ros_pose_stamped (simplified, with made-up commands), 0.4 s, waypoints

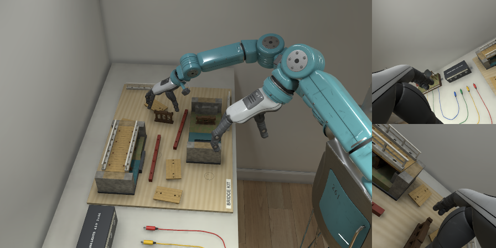R 539 -615 941, 0 0 -100, 89 -45 0, 94, tips 15 -8 124, 21 101 126, 4 101 126. L 469 -62 1292, 0 0 -100, -100 0 0, 96, tips 15 12 123, 21 -106 124, 4 -106 125. Base. Camera 742 492 1909, -19 -70 -69, -97 26 0
right_pose: {position: {x: 0.5394, y: -0.6154, z: 0.9410}, orientation: {x: -0.850, y: -0.526, z: 0.000, w: 0.002}}
right_gripper: {position: 0.0938}
right_thumb: {thumb_x: 0.0152, thumb_y: -0.0078, thumb_z: 0.1241}
right_index: {index_x: 0.0210, index_y: 0.1009, index_z: 0.1258}
right_middle: {middle_x: 0.0037, middle_y: 0.1010, middle_z: 0.1256}
left_pose: {position: {x: 0.4685, y: -0.0624, z: 1.2915}, orientation: {x: 0.707, y: -0.707, z: 0.000, w: 0.000}}
left_gripper: {position: 0.0960}
left_thumb: {thumb_x: 0.0152, thumb_y: 0.0120, thumb_z: 0.1231}
left_index: {index_x: 0.0212, index_y: -0.1057, index_z: 0.1242}
left_middle: {middle_x: 0.0041, middle_y: -0.1062, middle_z: 0.1253}
base: {forward: 0.0000, left: 0.0000, turn_left: 0.000}

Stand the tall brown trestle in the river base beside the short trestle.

right_pose: {position: {x: 0.5393, y: -0.6153, z: 0.9153}, orientation: {x: -0.853, y: -0.522, z: 0.000, w: 0.002}}
right_gripper: {position: 0.0937}
right_thumb: {thumb_x: 0.0152, thumb_y: -0.0073, thumb_z: 0.1240}
right_index: {index_x: 0.0209, index_y: 0.1009, index_z: 0.1259}
right_middle: {middle_x: 0.0037, middle_y: 0.1012, middle_z: 0.1256}
left_pose: {position: {x: 0.4686, y: -0.0625, z: 1.2915}, orientation: {x: 0.707, y: -0.707, z: 0.000, w: 0.000}}
